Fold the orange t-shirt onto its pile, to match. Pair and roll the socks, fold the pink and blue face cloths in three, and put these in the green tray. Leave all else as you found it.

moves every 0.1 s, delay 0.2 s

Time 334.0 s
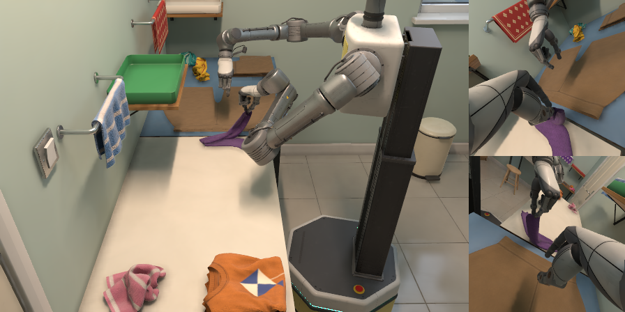C535 R497708684500600500490500400022t514524634i516578636m507547580r489543572e581653730 L518711643484598512578520441000t517457633i519442634m507451568r489453560e527692539

R493502499501502501500 L505509484502505502500t500489496
R493502498501502501500 L505510483502505502500t500489496
R493503499 L505509483502505502500t500490496
R494502499500501500500 L505509483503505502500t500490496e504499474
R496501499500501500500 L505510484503504503500t500490496e505499475
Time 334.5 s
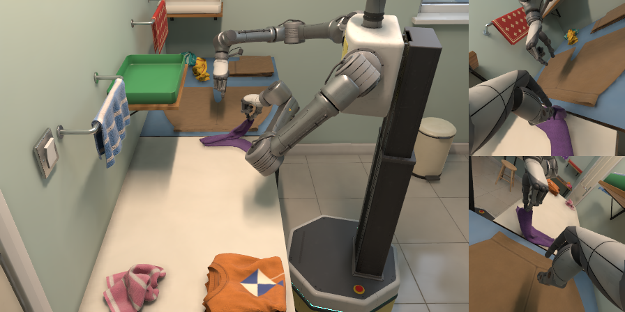C535 R492710685500600500487500401022t514524634i516578636m507547580r489543572e577654728 L521717637481597516572525435000t517457633i519442634m507451568r489453560e530694527

R498499499500502500500 L505509484503503503500t500489497
R498499499 L506509484503503502500t500489497
R498499499 L506509484503504502500t500489496
R498499499500501500500 L506510483502504502500t500490496i501511496
R498499499 L505510483502504502500t500490496
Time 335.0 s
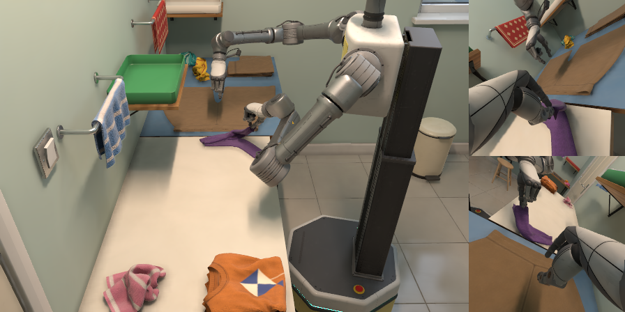C535 R489711685500600500484500401022t514524634i516578636m507547580r489543572e575655726 L523722629478595522566532431000t517457633i519442634m507451568r489453560e533695514

R498499499500502501500 L506509484503503502500t500490496
R499499499 L505507487503503502500t501489496
L503504493t501489496
Lt501489496
Lt501489496
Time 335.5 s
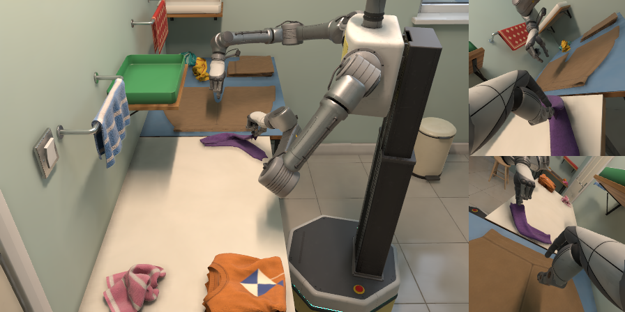C535 R488711685500600500482500402022t514524634i516578636m507547580r489543572e575655726 L525727621476593528560537429000t517458633i518442634m507451568r489453560e539695502

Lt501489496
Lt501489496
Lt501489496
R501498498 L501499499t501489496
Lt501489496
Lt501489496
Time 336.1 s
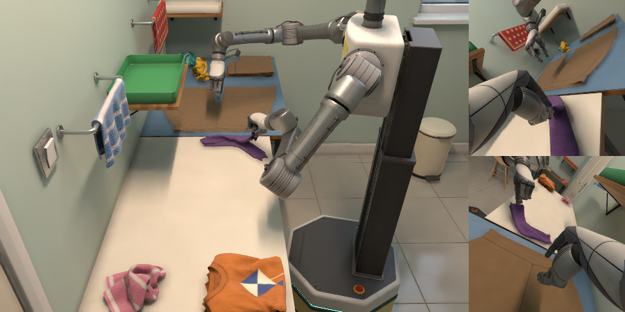C535 R488711685500600500482499402022t514524634i516578636m507547580r489543572e575655726 L525728621476593529559537429000t517458633i518442634m507451568r489453560e540695501

Lt501489496
Lt501489496
L501499498t501489496
L502502494t501489496
L504505489500502500500t501489496e501495489
L505507486t501489496e502493485
L505507485500502500500t501489496e504494484
L505507485500503500500t501489496
